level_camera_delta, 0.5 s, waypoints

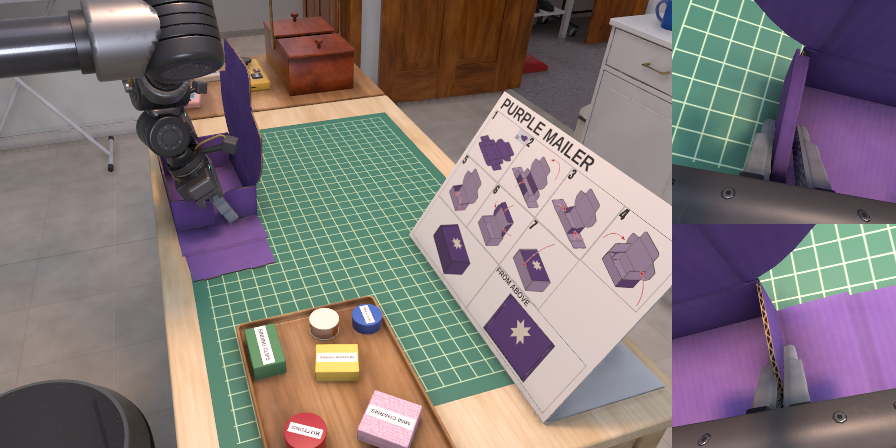R -203 606 882, 42 90 14, 33 0 -94, 2. L -291 599 1088, 41 90 14, 36 -2 -93, 19. Base. Camera 624, 0 58 81, 100 0 0

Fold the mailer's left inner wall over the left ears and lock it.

R500511502501499499498 L499502508503501501486 B500500500
